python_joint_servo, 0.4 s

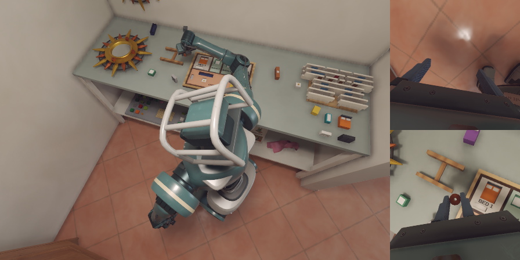R joints 63 59 -46 87 -128 90 -131, 571 -456 927, 41 -25 -88, -53 -85 -1, 25. L joints 10 26 -115 27 -138 -1 -109, 95 375 295, -1 1 -100, 0 -100 -1, 110. Torso joints 311. Base. Camera -75 193 1796, 29 -29 -91, -78 -62 -5
right.servo_j([1.093, 1.023, -0.804, 1.520, -2.229, 1.572, -2.291])
right.gripper.move(0.025)
left.servo_j([0.180, 0.451, -2.007, 0.468, -2.412, -0.012, -1.909])
left.gripper.move(0.110)
torso.move(0.311)
base.move(0.000, 0.000, 0.000)

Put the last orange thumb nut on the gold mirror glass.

right.servo_j([1.091, 1.027, -0.802, 1.524, -2.227, 1.570, -2.290])
right.gripper.move(0.015)
left.servo_j([0.175, 0.456, -1.982, 0.475, -2.422, -0.004, -1.922])
base.move(0.034, 0.014, 0.008)
